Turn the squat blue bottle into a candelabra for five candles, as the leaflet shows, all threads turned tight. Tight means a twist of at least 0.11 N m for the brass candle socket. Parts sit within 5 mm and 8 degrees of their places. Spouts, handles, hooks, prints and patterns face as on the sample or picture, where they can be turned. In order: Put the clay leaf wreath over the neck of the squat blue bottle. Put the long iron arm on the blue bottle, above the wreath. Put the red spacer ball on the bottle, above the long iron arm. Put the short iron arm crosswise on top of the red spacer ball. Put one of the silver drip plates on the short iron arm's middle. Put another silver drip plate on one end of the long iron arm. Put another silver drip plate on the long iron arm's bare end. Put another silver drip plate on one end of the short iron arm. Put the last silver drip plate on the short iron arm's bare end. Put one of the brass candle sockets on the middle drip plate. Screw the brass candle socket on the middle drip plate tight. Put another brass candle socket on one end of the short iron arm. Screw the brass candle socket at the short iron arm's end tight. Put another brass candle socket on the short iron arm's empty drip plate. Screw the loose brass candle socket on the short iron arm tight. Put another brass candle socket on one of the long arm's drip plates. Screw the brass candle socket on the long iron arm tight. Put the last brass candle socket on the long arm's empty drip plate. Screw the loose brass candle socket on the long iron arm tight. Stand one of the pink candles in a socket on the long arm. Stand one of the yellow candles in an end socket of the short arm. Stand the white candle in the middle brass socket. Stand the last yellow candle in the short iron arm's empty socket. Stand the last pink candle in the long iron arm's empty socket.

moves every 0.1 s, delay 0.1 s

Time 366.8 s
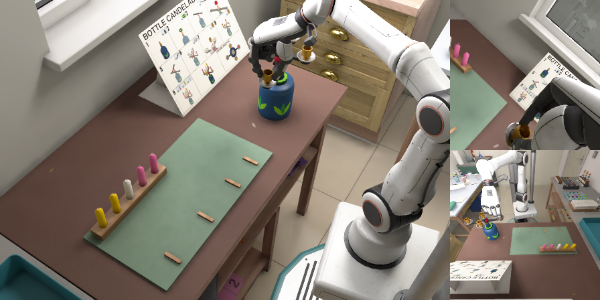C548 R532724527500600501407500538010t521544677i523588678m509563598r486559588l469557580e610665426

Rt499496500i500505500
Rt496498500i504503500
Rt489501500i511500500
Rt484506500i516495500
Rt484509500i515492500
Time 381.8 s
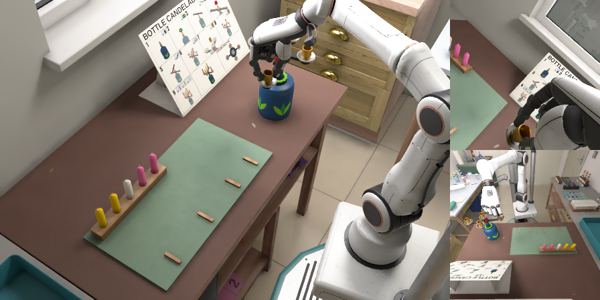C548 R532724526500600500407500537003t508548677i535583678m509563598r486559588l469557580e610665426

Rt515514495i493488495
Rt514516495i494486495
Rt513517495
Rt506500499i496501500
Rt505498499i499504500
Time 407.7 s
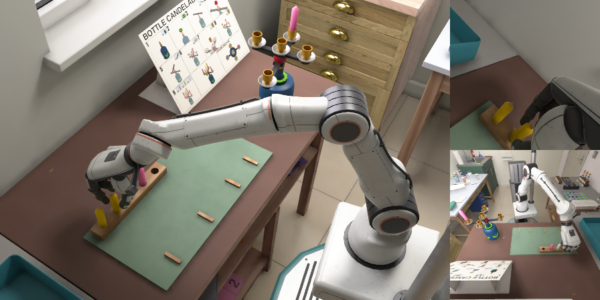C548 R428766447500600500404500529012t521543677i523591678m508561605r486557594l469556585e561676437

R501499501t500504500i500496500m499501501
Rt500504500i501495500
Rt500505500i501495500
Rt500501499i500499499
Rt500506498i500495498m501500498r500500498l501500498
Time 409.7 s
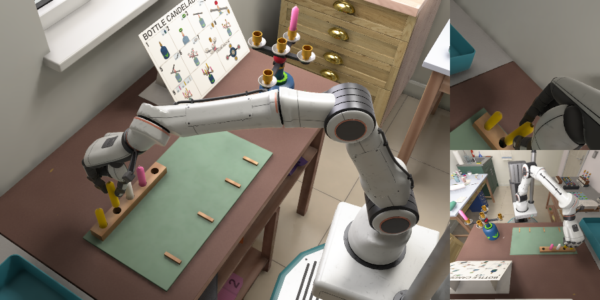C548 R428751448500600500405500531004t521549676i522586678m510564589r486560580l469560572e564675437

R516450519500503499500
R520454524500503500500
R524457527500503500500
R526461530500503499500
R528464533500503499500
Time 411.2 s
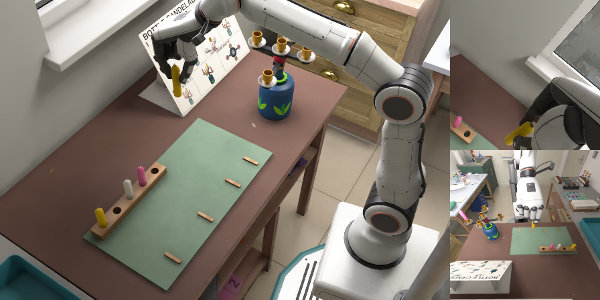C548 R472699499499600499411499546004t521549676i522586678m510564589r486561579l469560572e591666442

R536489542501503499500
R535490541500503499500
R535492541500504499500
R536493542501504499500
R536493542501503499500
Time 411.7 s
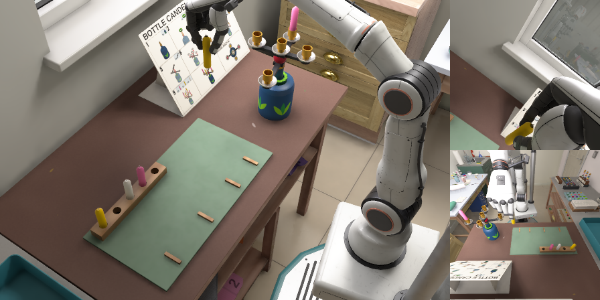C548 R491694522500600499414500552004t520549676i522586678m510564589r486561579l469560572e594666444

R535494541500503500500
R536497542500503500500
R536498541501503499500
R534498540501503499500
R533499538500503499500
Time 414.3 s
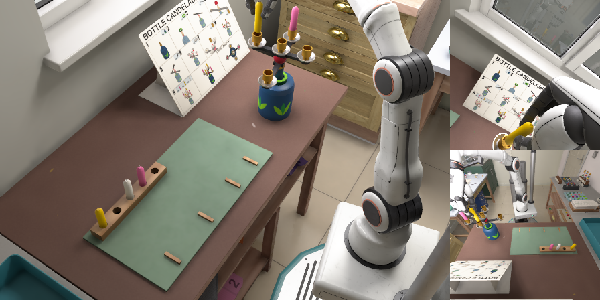C548 R526696561499600499420500560004t520549676i522586678m510564589r486561579l469560572e595668458

R501504499
R501503499
R500504499
R500504500
R501504500
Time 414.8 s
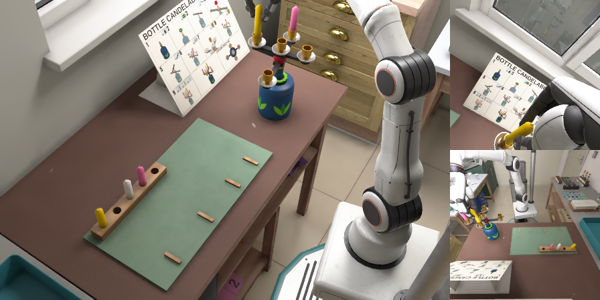C548 R526698561498600499420499560004t520549676i522586678m510564589r486561579l469560572e596668457

R501504499
hold
R500499499
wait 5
Rt502513496i502486495
R501501499t503522493i504478492m500500501r500500501l501499501
R501503499t504527490i505473489
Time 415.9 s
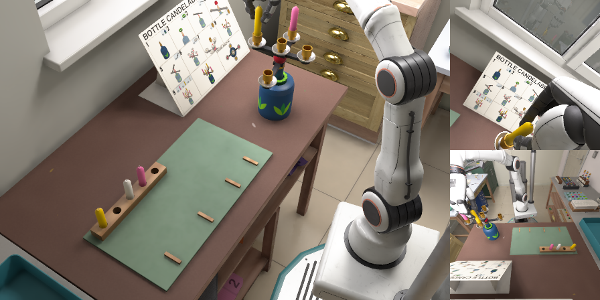C548 R526699561498600499420499560004t520549676i522586678m510564589r486561579l469560572e596668456

R501505499
R500507499r499500499l500501500
R500508499m500500499l500501499
R500508499
R500508499
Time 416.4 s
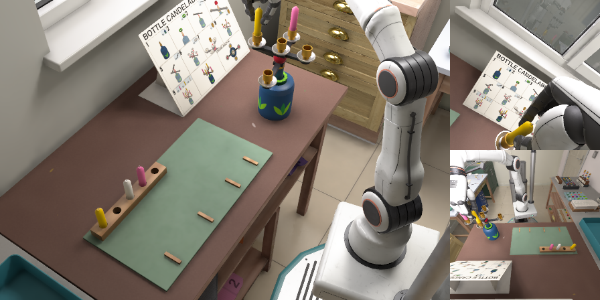C548 R526701561498600499420499560003t520550676i524585678m510564590r485561580l469560573e596668456

R500509499
R500509500
R500509500
R501507499
hold
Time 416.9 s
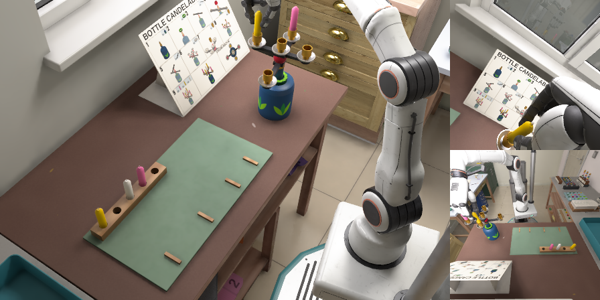C548 R526703561498600500420498560003t520550676i524585678m510564589r485561580l469560572e597667455

hold
R500503499
R500500500t504520494i502479493
Rt501507498i500493498
Rt500500499i500501500
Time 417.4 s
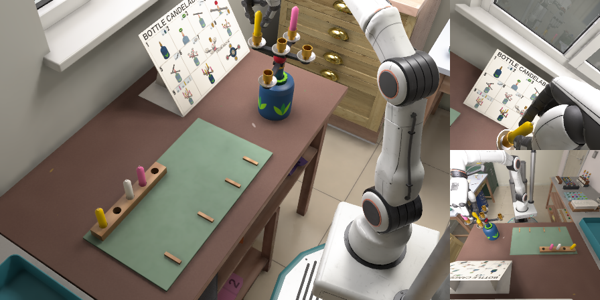C548 R526703561498600499420499560004t520550676i524585678m510564589r485561580l469560572e597667455

Rt500499500i500501500
Rt500499500i500502500
Ri500501500
R500498499t500499500i500502500
R500492499t501491500i500506500m500499505r500498503l500499502
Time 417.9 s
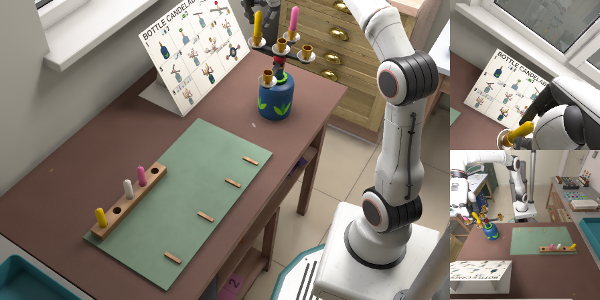C548 R526704561498600499420499560007t520548676i524588678m510564589r485561580l469560572e596668455

R501485499t502489500i499506500m500498510r501495505l501497507
R501476499t501493500i498503500m499499512r500498509l501498505
R498471496i498501500m499500509r500499505l501498508
R488482485500499500500t500501500m499500503r500500503
R476497472500498500500m500500503r500500503l501498504
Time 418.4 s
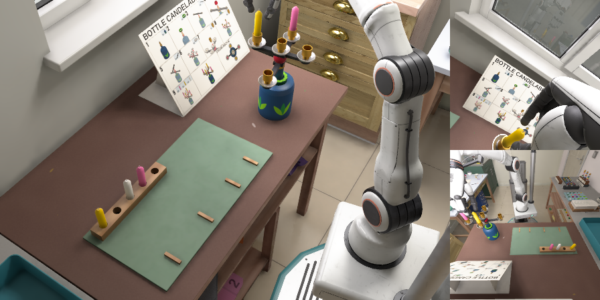C548 R525693560498600499420499560019t521538676i522594678m509562602r486557588l469556581e595668458

R469509464500497499500m500500503r500500503l501500502
R467515461500496499500r500500503l501500502
R467519461500496500500r500500503
R469519462501496501500r500500503
R468520462500496501500
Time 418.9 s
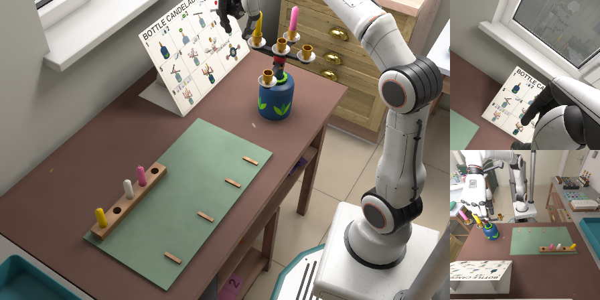C548 R508700541499600499416500555018t521539676i522594678m509561605r486557592l470556585e596666448

R468520462500497500500
R468521462500497500500
R468521462500496501500
R469520463500496501500m500500501
R469521463499496501500
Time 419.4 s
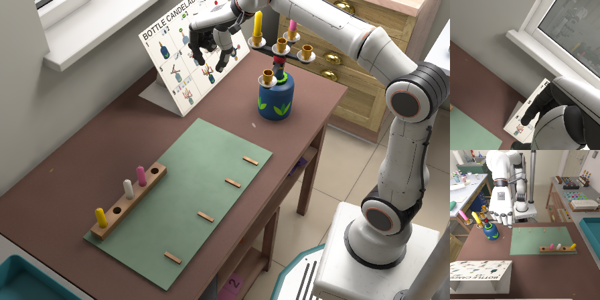C548 R490712520500600500413500549018t521539676i522594678m509561605r486557594l470556585e598665442

R469521463499497501500
R468522463500497500500
R468522463500496500500
R469522463500496501500
R469521464500496501500
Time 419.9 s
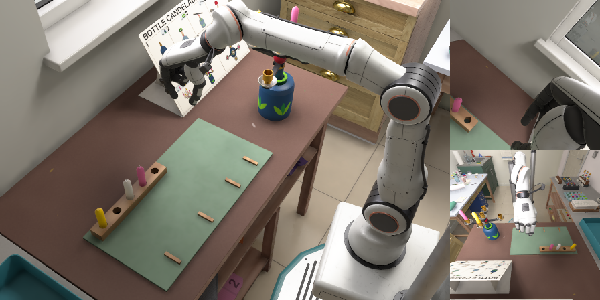C548 R472724500501600500410501543018t521539676i522594678m509561605r486557594l470556585e594666441

R469521463499496501500
R469523463499497501500
R469522464500497501500
R469522464500496501500
R469523463500496501500
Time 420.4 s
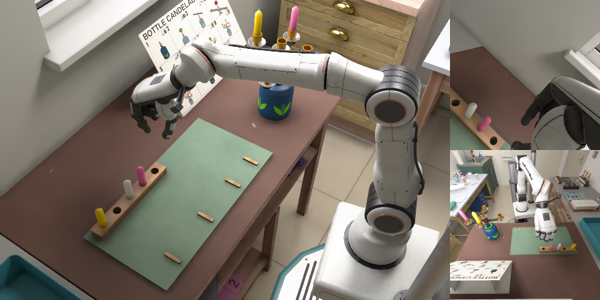C548 R454736480501600500407500537018t521539676i522594678m509561605r486557594l470556585e586667441

R471522466500497501500
R472521467499497501500
R476519472499497501500
R481515478500498501500
R487511485500499501500
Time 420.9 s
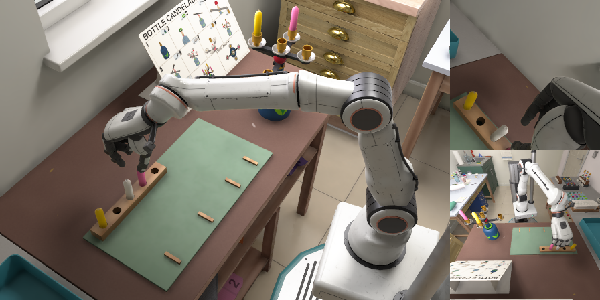C548 R438748462501600500405501531018t521539676i522594678m509561605r486557594l470556585e573671440

R493507491499499501500
R498504497
R500500500
R501499501500500501500
hold
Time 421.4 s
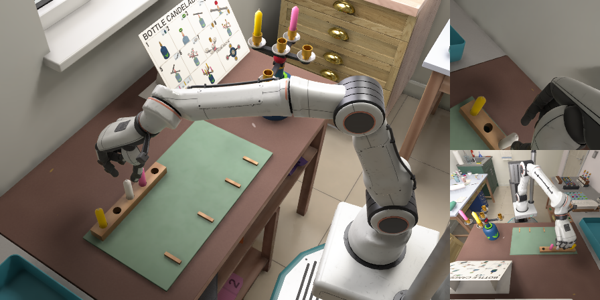C548 R435752459501600500405501530018t521539676i522594678m509561605r486557594l470556585e569673439

hold
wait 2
R501498501
R502498502
hold
hold
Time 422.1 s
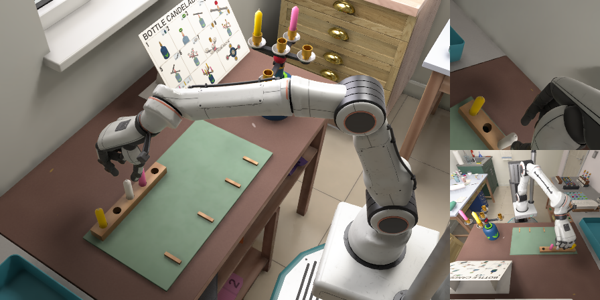C548 R435752459500600500405500530018t521539676i522594678m509561605r486557594l470556585e569672439

hold
R501506500
R501513499
R501520499
R502522499
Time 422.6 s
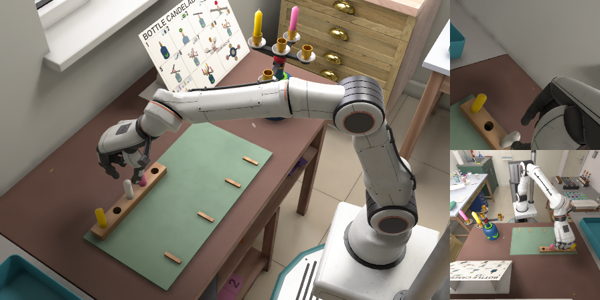C548 R435756459500600500404500530018t521539676i522594678m509561605r486557594l470556585e569673439

R502521500
R502517500
R501511500
R501506500
R501502500
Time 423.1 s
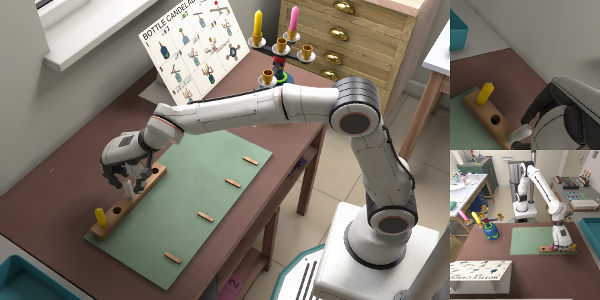C548 R435765459500600500404500530018t521539676i522594678m509561605r486557594l470556585e567674440

hold
hold
R501498501t500502500i500497500
Rt500504500i500495500
Ri500495500
Rt500503500i500495500
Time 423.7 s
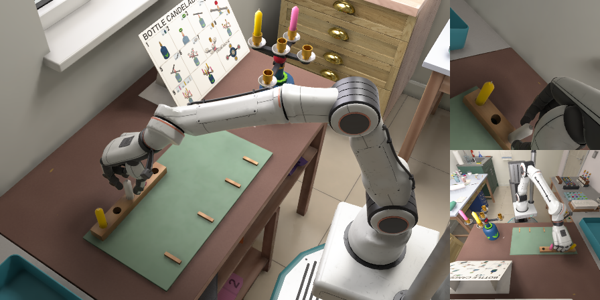C548 R435766459500600500404500530014t521542676i522591678m509561605r486557594l470556585e567674440

R501499500t500503500i500495500
Rt500503500i500495500
Rt500503500i501494500
Rt500503500i501494500
Rt500501500i500497499
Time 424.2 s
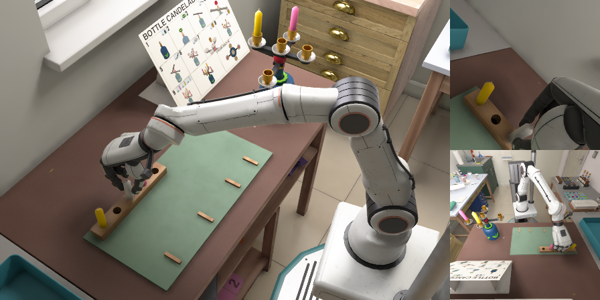C548 R435766459500600500404500530007t521545676i522584679m509561605r486557594l470556585e567674440

Rt501506498i501494497m500500497r500501498l500500498
Rt501511497i501490496m500499495r500500496l501500496
Rt501513496i502489496r500500496
Rt501512497m500500495r500500496l501501496
Rm500500495r500500496l501501496
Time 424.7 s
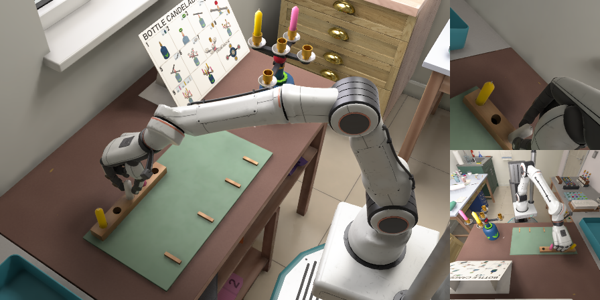C548 R435766459500600500404500530005t521546676i523583678m509561601r486557590l470556581e567674440

Rr500501496
Rm500500496r500501496l500501497
Rm500500496r500501496l500501497
R501498500
R501492500m500500496r499501496l500501497
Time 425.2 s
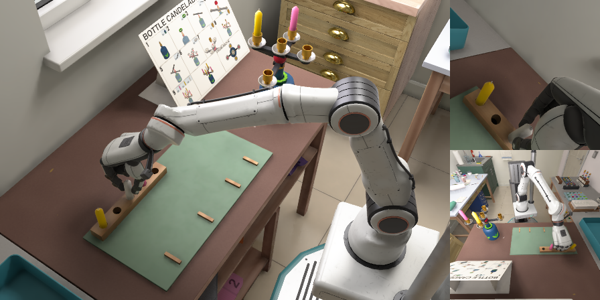C548 R435766459500600500404500530005t521546676i523583678m509561594r486558583l470558575e567674440

R501484501
R502474501m500501497r499502498l500501498
R505467501500501500500
R513459504500504500500m500502498r500502499l500501499
R522454508500505500500
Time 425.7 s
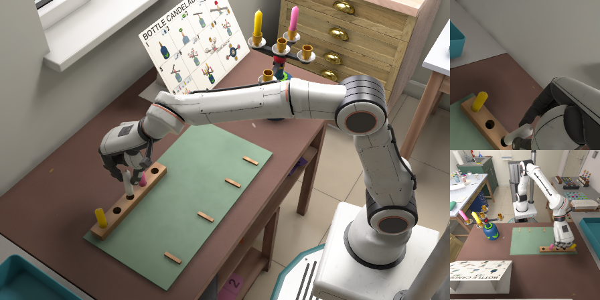C548 R436754459500600500405500531005t521546676i523583678m509562590r486560580l469559573e570672439

R531456512500505500500
R537461516500506499500
R540466518500506499500
R543468520500506499500
R544471521500506498500
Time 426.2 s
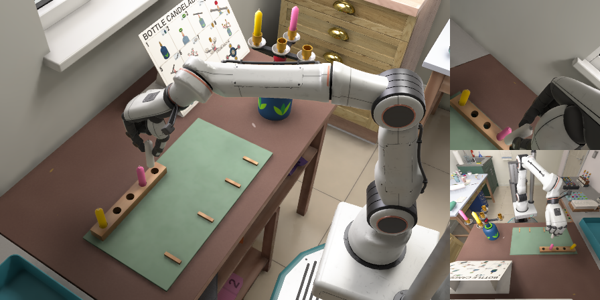C548 R454732466499600500409499541006t521546676i523583678m510564589r486561580l469560572e587667438

R545472523500505498500
R544475525500505498500
R544476527500506499500
R544478528500506499500
R544479530500506498500
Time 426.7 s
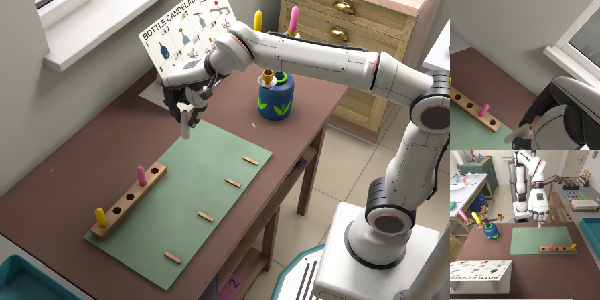C548 R478718479498600500414499551006t521546676i523583678m510564589r486561580l469560572e606665434

R543480531500506498500
R541481533501506498500
R541481535501505498500t502512497i501490497
R540482536500505499500
R539483538500506499500
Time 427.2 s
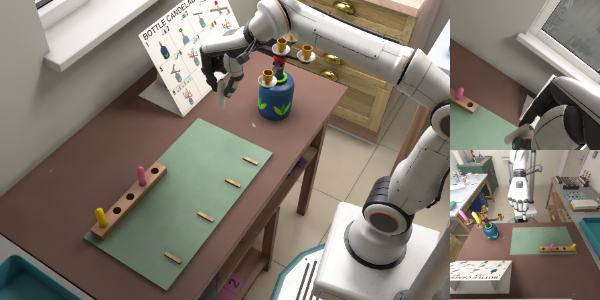C548 R501707496499600500420499559006t522546676i522583678m510564589r486561580l469560572e616665428

R538484539501506499500
R537485541501506498500
R535486542501506498500
R534487544501506499500
R532488544500506499500
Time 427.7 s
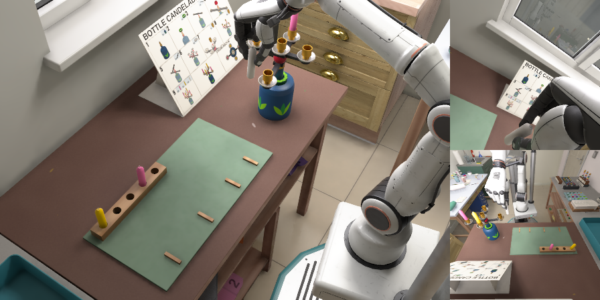C548 R521699517499600500427500568006t522547676i522583678m510564589r486561580l469560572e615665425

R531488545500506499500
R530490546501506499500
R529491546501506499500
R525492543501506499500
R520494537501505499500
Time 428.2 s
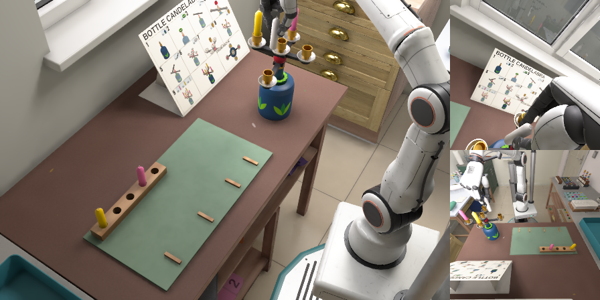C548 R537693541499600499434500576006t522547676i522583678m510564589r486561580l469560572e607665432

R515497529501504499500
R510500520
R506501512
R503501505501501500500
hold
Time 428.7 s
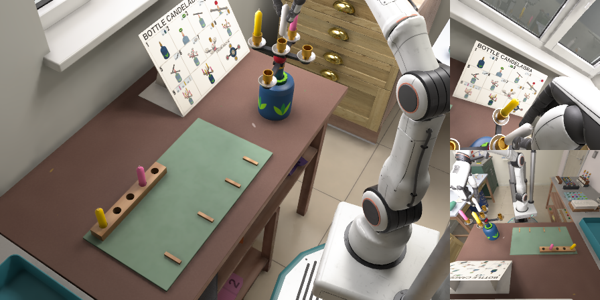C548 R543692554500600500438500579006t522547676i522583678m510564589r486561580l469560572e603665441

hold
hold
hold
hold
R500500498
hold
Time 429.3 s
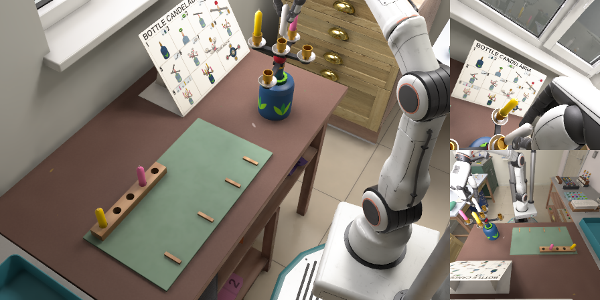C548 R543692554500600500439500579006t522547676i522583678m510564589r486561580l469560572e603665441

hold
hold
R500500499
R500503499
R500504500
R501505500
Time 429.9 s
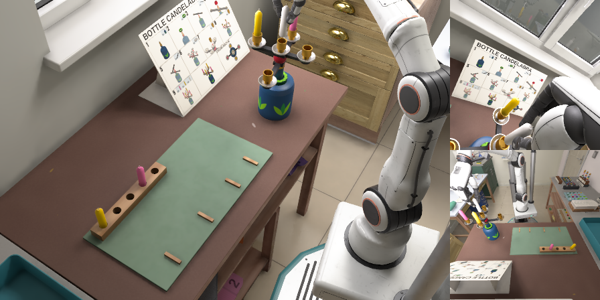C548 R543693553500600500439500579006t522547676i522583678m510564589r486561580l469560572e603665440

R501505500
R500505499
R500504499
R500505499
R501505500
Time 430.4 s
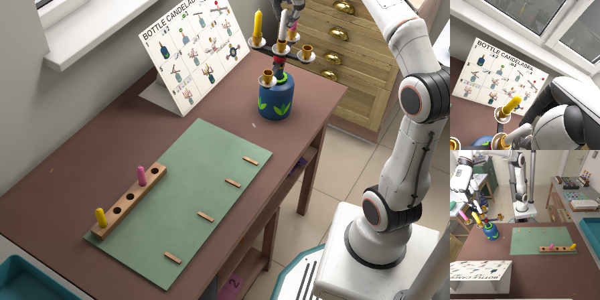C548 R543696553500600500439500579006t522547676i522583678m510564589r486561580l469560572e604665439

R501504500
R500504500
R500505499
R500504499
hold
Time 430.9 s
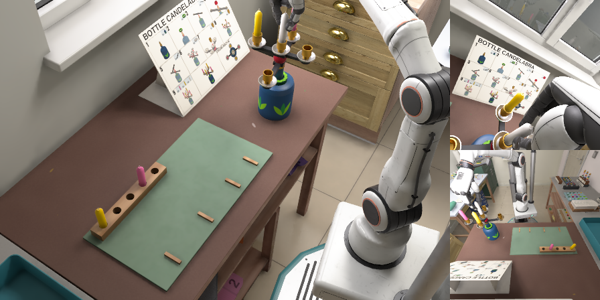C548 R543699553500600500439500579006t522547676i522583678m510564589r486561580l469560572e604665438

hold
R500502500t503518494i503482494m500500501l501499501
R500504500t504526491i505475491
R500506499t504527491i505474490
R500507499i504473490
R500507499t503526491m500500499l500501500
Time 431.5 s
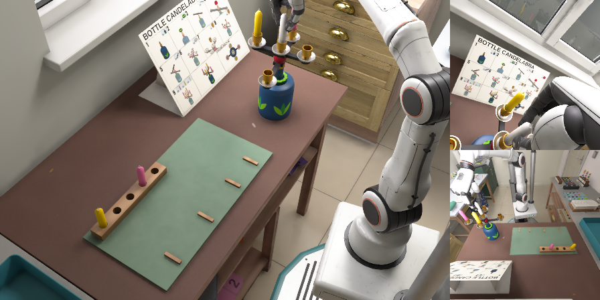C548 R543700553500600501439499579004t522548676i525583678m510564590r486561580l469559573e604665438

R500508500i503473489
R500509500
R501510500
R501509499
R500509499
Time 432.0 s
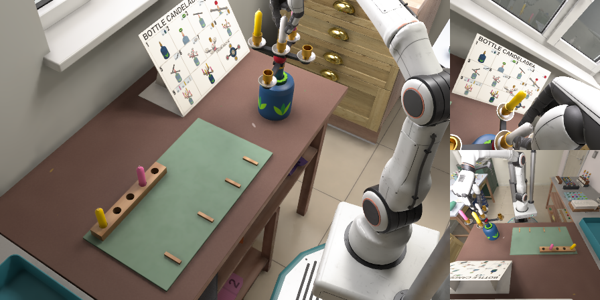C548 R543702553500600501439499579004t522548676i523583678m510564589r486561580l468560572e604665437

R500508500
hold
hold
R500503500
R500500500499500499500t503520494i503480493
Rt501507498i501493498
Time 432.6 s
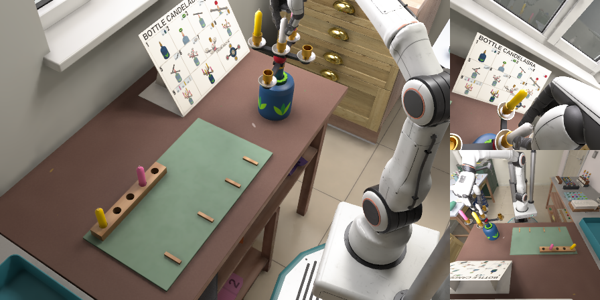C548 R543703553500600501439499579005t522548676i523583678m510564589r486561580l468560572e605665437

R500500499t500499500i500501500
Ri500501500
Rt500499500i500501500
Rt500499500i500501500
hold
Ri500500499
R500498500t500498500i499501500
R500493500t500493500i499508500m500499506r500499502l501497503
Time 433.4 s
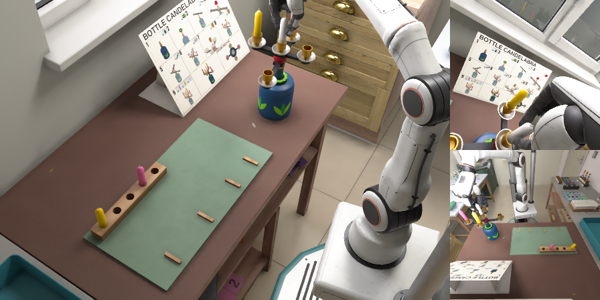C548 R543703553500600500439500579009t521545676i523586678m510564589r486561580l468560572e604665437

R501486499i499508500r500497509l500498504
R501476499t500496501m499498511r500499507l501497508
R498470498i499502500m499500506r500499504l501499505
R487476487500498500500m499501506r500500503
R474489475500496500500m500500503l501500502
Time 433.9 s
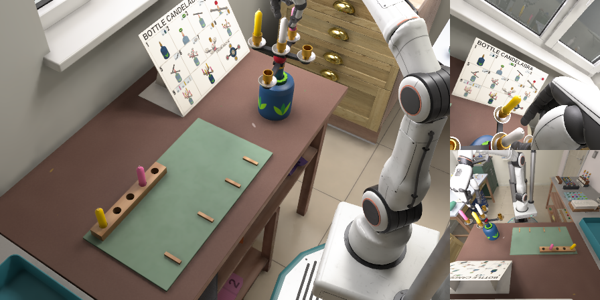C548 R544695553500600500439500579019t521538677i522594678m509562598r486559587l469556579e603665440

R467501467500495500500m500500503r500500503l500500502
R464509464500495500500m500500503r500500503l500500502
R464513464500495500500m500500503r500500503l500500502
R464515464499495501500m500500503l501500502
R465516465499495501500r500499502
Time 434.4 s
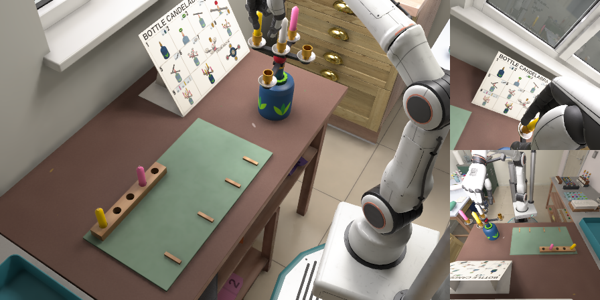C548 R526695536501600501432500573019t521538677i522595678m509562604r486558592l469556583e605665434

R465516464499495501500l501499501
R464516464500495501500
R464517464500494501500
R464518465499494501500
R465517465499495501500
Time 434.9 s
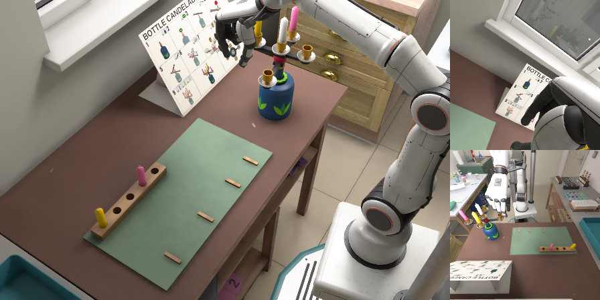C548 R506704517501600501425500566019t521538677i522595678m509562605r486557594l470555584e608665432

R465518465499495501500
R465518466500495501500
R465518466499495501500
R465518465499495501500
R465518466500495501500
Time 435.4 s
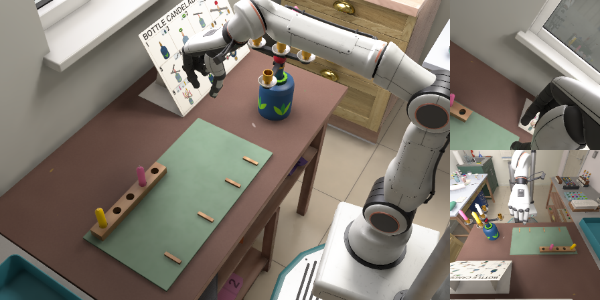C548 R486714498501600500419501559019t521538677i522595678m509562605r486557594l470555584e605665435

R465518465499495501500
R465519465499495501500
R465519466499494501500
R465519466499494501500
R465519466499495501500
